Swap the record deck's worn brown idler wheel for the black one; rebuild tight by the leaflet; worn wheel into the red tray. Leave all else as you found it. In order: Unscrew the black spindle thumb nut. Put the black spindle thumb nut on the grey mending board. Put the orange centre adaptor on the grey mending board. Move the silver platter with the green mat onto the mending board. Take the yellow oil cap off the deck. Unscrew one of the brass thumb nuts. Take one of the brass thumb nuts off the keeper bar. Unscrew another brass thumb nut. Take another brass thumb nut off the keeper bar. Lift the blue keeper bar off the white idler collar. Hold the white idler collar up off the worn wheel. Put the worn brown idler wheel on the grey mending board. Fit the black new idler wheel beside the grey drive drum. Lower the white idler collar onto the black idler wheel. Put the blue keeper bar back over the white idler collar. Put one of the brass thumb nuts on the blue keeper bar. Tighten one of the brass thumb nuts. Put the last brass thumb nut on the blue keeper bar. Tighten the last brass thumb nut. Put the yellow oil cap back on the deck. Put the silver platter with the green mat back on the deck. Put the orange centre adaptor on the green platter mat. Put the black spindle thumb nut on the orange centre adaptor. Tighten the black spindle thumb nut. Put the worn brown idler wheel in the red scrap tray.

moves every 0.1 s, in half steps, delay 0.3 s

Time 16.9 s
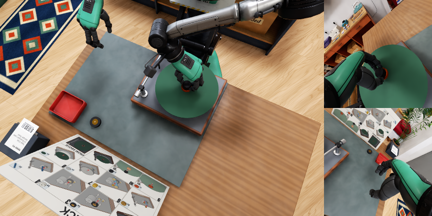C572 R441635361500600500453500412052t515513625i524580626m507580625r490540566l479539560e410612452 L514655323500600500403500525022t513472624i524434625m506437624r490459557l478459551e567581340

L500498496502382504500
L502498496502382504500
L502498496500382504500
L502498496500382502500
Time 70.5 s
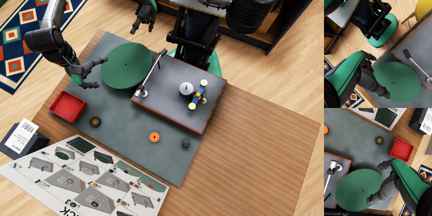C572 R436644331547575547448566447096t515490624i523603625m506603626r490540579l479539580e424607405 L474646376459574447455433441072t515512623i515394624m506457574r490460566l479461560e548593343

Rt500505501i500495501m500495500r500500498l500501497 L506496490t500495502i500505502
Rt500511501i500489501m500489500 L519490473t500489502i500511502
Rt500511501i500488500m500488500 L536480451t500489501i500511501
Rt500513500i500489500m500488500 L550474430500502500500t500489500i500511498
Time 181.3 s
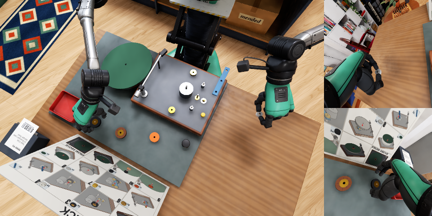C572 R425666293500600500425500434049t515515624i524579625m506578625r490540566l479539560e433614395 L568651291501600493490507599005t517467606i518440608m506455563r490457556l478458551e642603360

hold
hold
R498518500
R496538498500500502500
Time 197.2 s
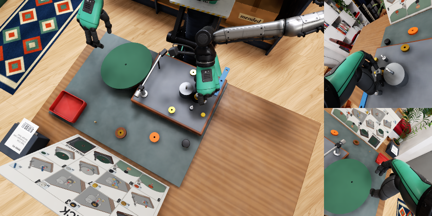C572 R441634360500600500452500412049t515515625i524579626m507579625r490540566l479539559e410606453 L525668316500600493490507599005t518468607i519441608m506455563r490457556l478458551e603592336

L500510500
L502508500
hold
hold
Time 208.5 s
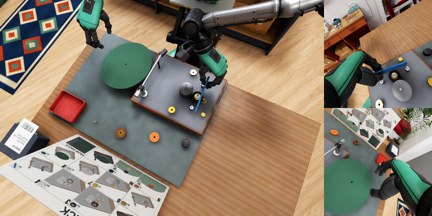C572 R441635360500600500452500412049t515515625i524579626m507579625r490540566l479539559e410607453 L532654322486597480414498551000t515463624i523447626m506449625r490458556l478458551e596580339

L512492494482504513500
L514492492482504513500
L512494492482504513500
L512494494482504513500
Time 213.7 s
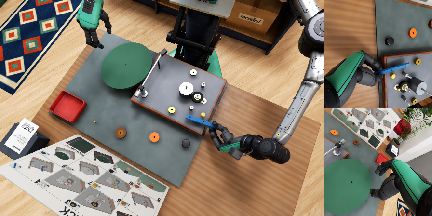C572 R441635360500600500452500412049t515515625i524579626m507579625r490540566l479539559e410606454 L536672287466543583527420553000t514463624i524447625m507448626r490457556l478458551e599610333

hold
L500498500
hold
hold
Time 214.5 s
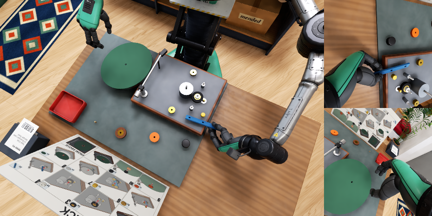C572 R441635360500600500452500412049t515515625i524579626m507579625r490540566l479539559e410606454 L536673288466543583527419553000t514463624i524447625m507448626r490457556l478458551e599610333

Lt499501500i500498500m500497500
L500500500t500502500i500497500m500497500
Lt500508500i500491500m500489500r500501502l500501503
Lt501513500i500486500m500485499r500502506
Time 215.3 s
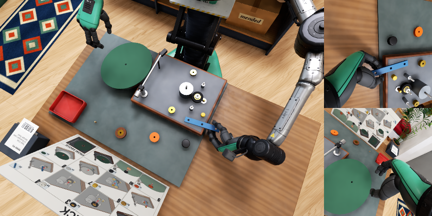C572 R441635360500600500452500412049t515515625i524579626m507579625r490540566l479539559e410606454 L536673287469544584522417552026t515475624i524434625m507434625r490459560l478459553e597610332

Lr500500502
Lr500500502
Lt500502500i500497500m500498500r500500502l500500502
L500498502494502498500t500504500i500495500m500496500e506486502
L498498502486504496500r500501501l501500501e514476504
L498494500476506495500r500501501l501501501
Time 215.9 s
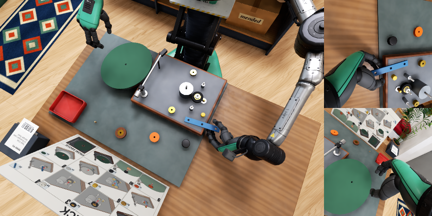C572 R441635360500600500452500412049t515515625i524579626m507579625r490540566l479539559e410606454 L536673287469544584522417552033t515477624i524430625m506429625r490459564l478460558e597610332

L498494500470508493500
L498492500466510493500
L496492502466510493500
L498494502466508493500
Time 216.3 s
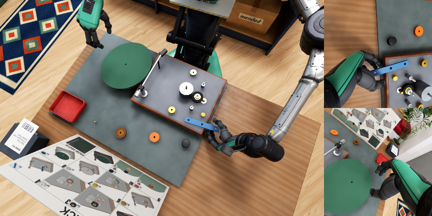C572 R441635360500600500452500412049t515515625i524579626m507579625r490540566l479539559e410606454 L536673287473555579522424561040t515481624i524425625m506425625r490460566l479461560e601604333

L498494502466508493500e532482513
L498492502466508493500
L496492502466508493500
L496494502466508493500e524492511
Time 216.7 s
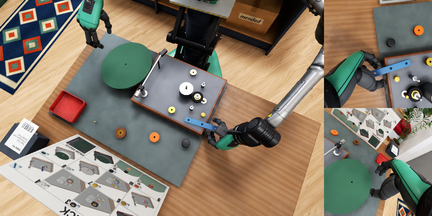C572 R441635360500600500452500412049t515515625i524579626m507579625r490540566l479539559e410606454 L536672287481574565523439576041t515481624i524425625m506425625r490460566l479461560e608599336

L496494504466510493500
L498492504466510493500
L498490504466508493500e520490511
L498494506468508491500e522502509
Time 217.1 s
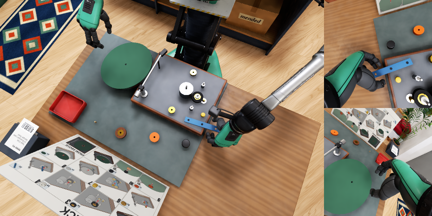C572 R441635360500600500452500412049t515515625i524579626m507579625r490540566l479539559e410606454 L535672287487587548525456586041t515481624i524425625m506425625r490460566l479461560e612597338

L498494506468508493500
L500496506468508493500
L500496506470508493500
L500496504474506495500e512510504
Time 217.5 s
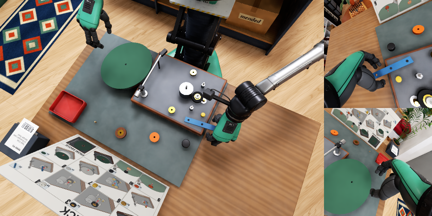C572 R441634360500600500452500412049t515515625i524579626m507579625r490540566l479539559e410606454 L535671287495597523530479593041t515481624i524425625m506425625r490460566l479461560e617596341

L498496502480506497500
L500498502
hold
hold
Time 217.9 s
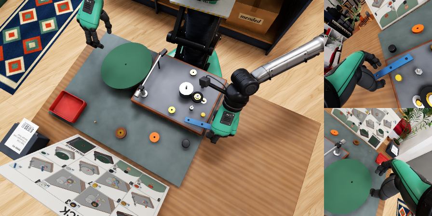C572 R441635360500600500452500412049t515515625i524579626m507579625r490540566l479539559e410606454 L535670287500600503535497594041t515481624i524425625m506425625r490460566l479461560e620597342

hold
L498504500t500495500i500505500m500505500
L496508502
L496510502498500498500t500499500i500501500m501500500
L496510502t501488498i499506499m500505499r500500499l500499499
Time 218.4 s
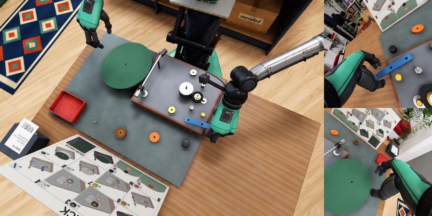C572 R441635360500600500452500412049t515515625i524579626m507579625r490540566l479539559e410606454 L535670287500600500536500593039t515480624i524426626m506426625r490460566l479461560e620597342

L498506500t500499500i500502500m500501500r499500500
Lt501491498i499506499m499505499r500500499
Lt500504501i500499501m500499501r500500501
Li500498500l500501501
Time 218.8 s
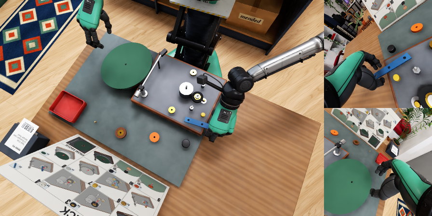C572 R441635360500600500452500412049t515515625i524579626m507579625r490540566l479539559e410606454 L534672287501600500536500593025t515471624i523432625m506431625r490460566l479461559e619597341

hold
Lt500497500i500505500m500504500
Lt500494500i500504500m500506500
Li500505500m500506500
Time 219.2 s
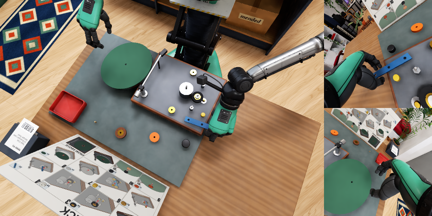C572 R441635360500600500452500412049t515515625i524579626m507579625r490540566l479539559e410606454 L534672287501600500536500593029t515475624i524431625m506431626r490460566l479461560e619597341

Lt500496500i500505500m500506500
Lt499500500i500505500m500503500
Li500503500m500500499
Lt500493498i500502499m500503498r500500499l500499499
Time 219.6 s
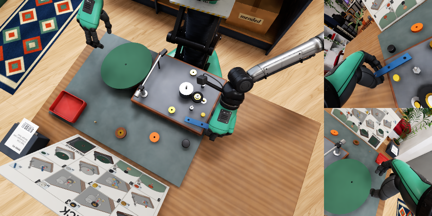C572 R441635360500600500452500412049t515515625i524579626m507579625r490540566l479539559e410606454 L534672287501600500536500593018t515470625i524437626m506437626r490460566l478461560e619597341

Lt502485496i499504498m500506497r500500497l501500497
Lt502480494i499507498m499509497l501500497
Li499507498r500500497l501499497
L500498500500498502500t502483494i499508497r500500497l501499497
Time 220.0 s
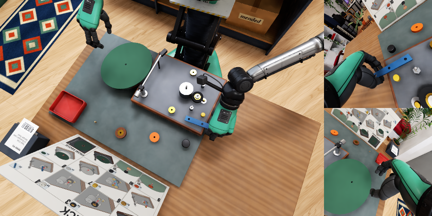C572 R441635360500600500452500412049t515515625i524579626m507579625r490540566l479539559e410606454 L534672287501600500536500593016t515469624i524438625m507438625r490460565l479461559e619597341

L502494500502498504500m500509496r500500497
L502490500502500506500r500500497l500500498
L502486500502500506500
L500486500502500506500r500499497l500500498
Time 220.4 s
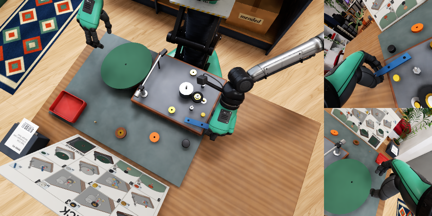C572 R441635360500600500452500412049t515515625i524579626m507579625r490540566l479539559e410606454 L534672287500600500535500594015t515468624i524438625m506438625r490460561l479460555e620597342

L500488500502500506500
L500490500502500506500
Lr499499498l500499499
hold
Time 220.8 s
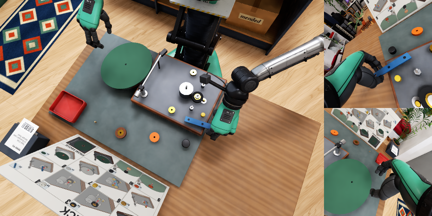C572 R441635360500600500452500412049t515515625i524579626m507579625r490540566l479539559e410606454 L534669287495600502535500594015t516468624i524438625m507438625r491460558l479460553e622598343

hold
L500484506500496500500r500498499l500499499
L500466514500488500500
L501456520500482500500
L499458524500480500500
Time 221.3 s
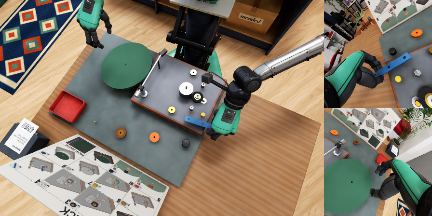C572 R441635360500600500452500412049t515515625i524579626m507579625r490540566l479539559e410606454 L534668287494600502535500594015t516468624i524438625m507438625r490459557l478459552e622598343

L497466528500474502500
L495474530500466502500
L495486534502464502500
L493492534502464502500
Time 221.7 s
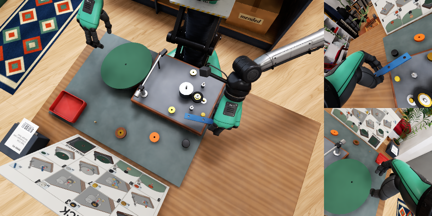C572 R441635360500600500452500412049t515515625i524579626m507579625r490540566l479539559e410606454 L534660291493600501522500597015t516468624i524438625m507438625r490457556l478458551e623595344

L493496534502464502500
L493500534500464502500
L495502534500464502500
L495500534502464502500e466482489
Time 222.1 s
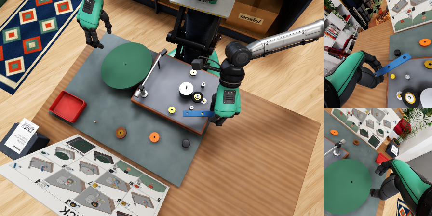C572 R441635360500600500452500412049t515515625i524579626m507579625r490540566l479539559e410606454 L533657298491600499496500600015t516468624i524438625m507438625r490457556l478458551e619593342

L493500534502464502500e460484487
L493500532500464500500e464486487
L493500532500464502500
L493502534500464502500
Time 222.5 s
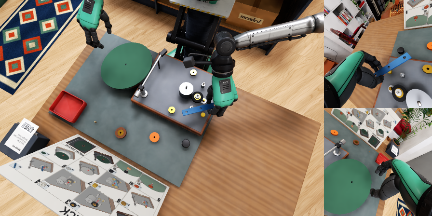C572 R441635360500600500452500412049t515515625i524579626m507579625r490540566l479539559e410607453 L532657305490599497471500596015t516468624i524438625m507438625r490457556l478458551e613590340

L493500534500464502500
L493500534500464502500
L493500532500466502500
L495500534500466500500
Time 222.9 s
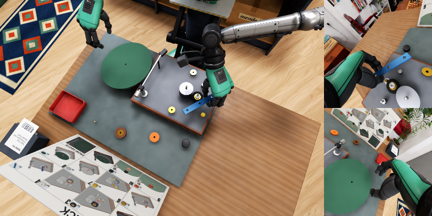C572 R441635360500600500452500412049t515515625i524579626m507579625r490540566l479539559e410606453 L531657311490599494447500585015t516468624i524438625m507438625r490457556l478458551e605588338

L493500534500464500500e458486495
L493500534500464502500e456474501
L493500532500466502500e458468505
L495500530500470502500e460472507
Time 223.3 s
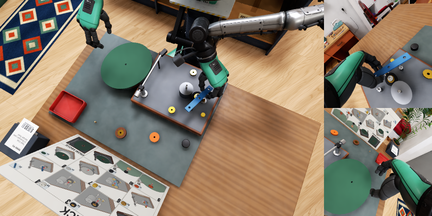C572 R441635360500600500452500412049t515515625i524579626m507579625r490540566l479539559e410606453 L530657318491599490427500569015t516468624i524438625m507438625r490457556l478458551e596587336

L497500518500480500500e474482505
hold
hold
hold
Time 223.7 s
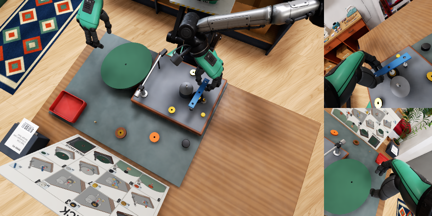C572 R441634360500600500452500412049t515515625i524579626m507579625r490540566l479539559e410606454 L529658324492599488415500552015t516468624i524438625m507438625r490457556l478458551e590583337

L500508500
L500518502502502500500
L500520500
L500516500500502500500
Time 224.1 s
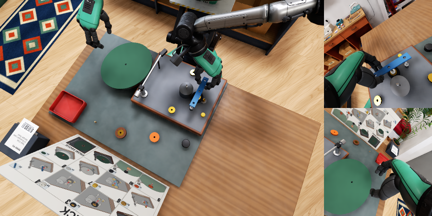C572 R441635360500600500452500412049t515515625i524579626m507579625r490540566l479539559e410606453 L529658324493599487413500549015t516468624i524438625m507438625r490457556l478458551e589582337

L500512500
L500510502
L500508500
L500508500
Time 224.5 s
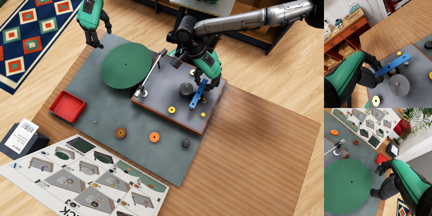C572 R441635360500600500452500412049t515515625i524579626m507579625r490540566l479539559e410606453 L529661324493599488413500550015t516468624i524438625m507438625r490457556l478458551e588584336

hold
hold
hold
hold
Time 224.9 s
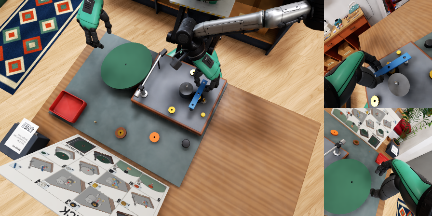C572 R441635360500600500452500412049t515515625i524579626m507579625r490540566l479539559e410606453 L529663324493599488413500550015t516468624i524438625m507438625r490457556l478458551e588584336

L500502500504500498500
L500504498508500496500
L498504498510500496500
L498504498510500496500
L498504500510500496500
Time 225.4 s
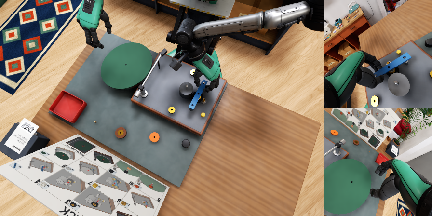C572 R441635360500600500452500412049t515515625i524579626m507579625r490540566l479539559e410606453 L529664324494599491413500550015t516468624i524438625m507438625r490457556l478458551e587585336

L500506498508500496500
L500506500506500496500t501483495i498509498m499508498
L500508500
hold
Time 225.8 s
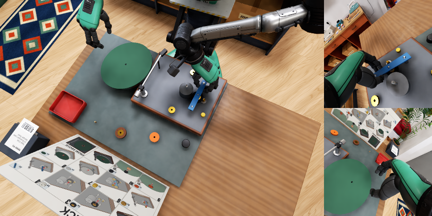C572 R441635360500600500452500412049t515515625i524579626m507579625r490540566l479539559e410606453 L528665324498600498413499550015t516468624i524438625m507438625r490457556l478458551e586586335

L500502500500500500500
hold
hold
Lt500491497i500505498m500504498
